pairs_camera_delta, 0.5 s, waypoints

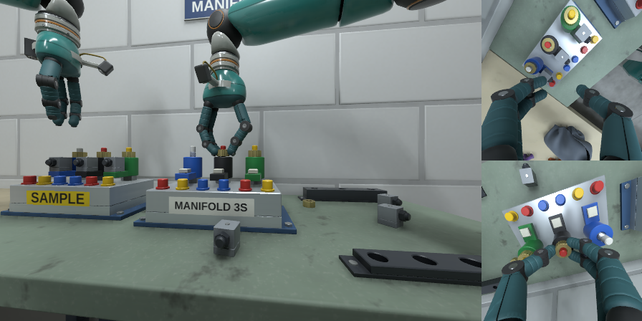R -34 -25 325, -1 100 0, -94 -1 34, 16, tips 0 -17 145, 12 15 146, -12 17 146. L -357 -89 318, 0 100 1, 55 1 -83, 45, tips 0 31 145, 12 -31 147, -12 -31 146. Base. Head 6 0. Camera 105, 0 -100 0

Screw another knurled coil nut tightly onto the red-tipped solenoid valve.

R: position x=+0 y=-1 z=+0 rotation rx=-0.2 ry=+66.4 rz=+0.1 grip=-15 thumb thumb_x=+0 thumb_y=+12 thumb_z=-5 index index_x=+0 index_y=-10 index_z=-4 middle middle_x=+0 middle_y=-11 middle_z=-4 | L: position x=+0 y=+0 z=+1 grip=+1 thumb thumb_x=+0 thumb_y=+1 thumb_z=+0 index index_x=+0 index_y=+0 index_z=+0 middle middle_x=+0 middle_y=+0 middle_z=+0 | base forward=+0 left=+0 turn_left=+0.0 | head pan=+0.0 tilt=-0.1
